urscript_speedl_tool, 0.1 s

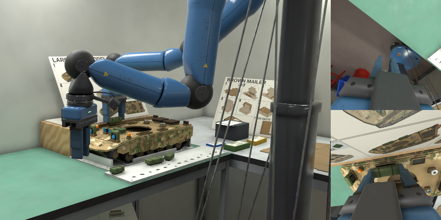R -200 317 1679, -1 100 0, 67 0 74, 70. L -209 290 1046, 0 100 0, 31 0 95, 22. Base. Camera 444, 0 16 99, 100 -3 0

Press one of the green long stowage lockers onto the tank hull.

speedl(in_tool([0.001, -0.002, 0.036, 0.00, 0.00, 0.00]), a=5) # right
rq_move(92) # right
speedl(in_tool([0.000, 0.000, 0.000, 0.00, 0.00, 0.00]), a=5) # left
rq_move(195) # left
set_base([0.000, 0.000, 0.00])
